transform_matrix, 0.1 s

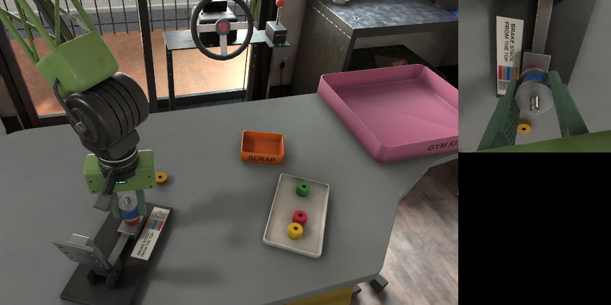R 948 -65 56, 0 0 -100, -79 -62 0, 35. Base. Camera 1290 -365 613, -31 67 -67, 88 47 5
matrix: 0.615 -0.788 -0.001 0.948 -0.788 -0.615 -0.001 -0.065 0.000 0.001 -1.000 0.056; gripper: 0.035
base: 0.000 0.000 0.000

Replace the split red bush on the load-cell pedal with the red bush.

matrix: 0.615 -0.789 -0.001 0.948 -0.789 -0.615 -0.001 -0.065 0.000 0.001 -1.000 0.062; gripper: 0.000
